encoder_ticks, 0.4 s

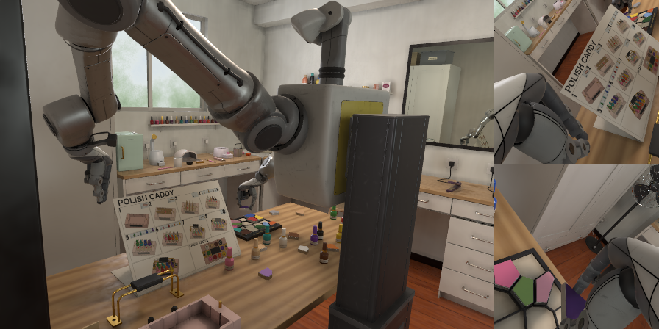R joints 72 64 -120 94 -9 -13 113, 636 -293 91, 2 2 -100, 91 42 2, 21, tips 14 24 134, 16 74 135, 7 48 68, -11 46 60. L joints 32 125 -53 134 133 -22 -40, 405 452 330, 2 -2 -100, -75 66 -3, 0, tips 17 -41 133, 20 -54 135, 7 -47 74, -11 -44 65. Torso joints 843. Base. Camera -406 760 579, 69 -70 -19, -71 -71 3
2867,2781,684,3121,1942,1903,3330,21,14,24,134,16,74,135,7,48,68,-11,46,60,2415,3471,1446,3576,3561,1792,1592,0,17,-41,133,20,-54,135,7,-47,74,-11,-44,65,843,0,0,2048

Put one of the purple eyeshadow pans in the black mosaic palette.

2849,2677,672,3072,2049,1756,3391,5,13,38,131,18,60,132,7,48,68,-11,46,60,2417,3472,1443,3576,3565,1793,1588,0,18,-45,133,19,-56,135,7,-47,74,-11,-44,65,843,0,0,2048
